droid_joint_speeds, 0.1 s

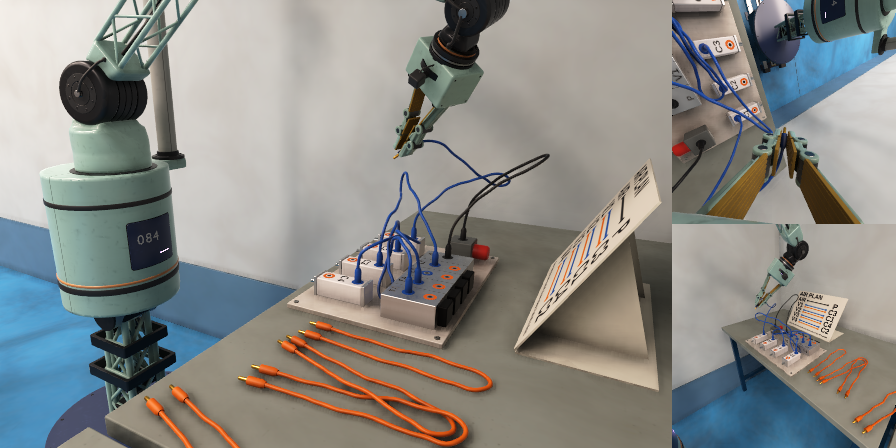R joints -10 42 94 29 76 -68, 675 282 1075, -50 39 -77, -71 32 63, 11. Torso joints 155. Base. Camera 1077 -735 1208, -48 83 -29, 87 50 0

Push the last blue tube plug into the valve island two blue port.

[0.18, 0.00, -0.06, -0.13, 0.17, -0.82, 1.00, 0.000, 0.000, 0.000, 0.00]
